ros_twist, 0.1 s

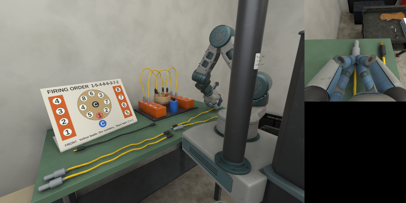R 433 -285 36, 20 -69 -70, -77 33 -55, 4, tips 0 -8 160, 10 0 160, 0 15 159, -15 0 159. Base. Camera -284 476 355, 90 -33 -27, -36 -93 -5

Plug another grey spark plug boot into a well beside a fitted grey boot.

twist: {linear: {x: 0.003, y: 0.016, z: 0.162}, angular: {x: 0.76, y: -0.51, z: 0.20}}
gripper: {position: 0.000}
thumb: {thumb_x: 0.000, thumb_y: 0.015, thumb_z: -0.006}
index: {index_x: -0.016, index_y: 0.000, index_z: -0.015}
middle: {middle_x: 0.000, middle_y: -0.010, middle_z: -0.010}
ring: {ring_x: 0.010, ring_y: 0.000, ring_z: 0.000}
cmd_vel: {linear: {x: 0.000, y: 0.000}, angular: {z: 0.00}}
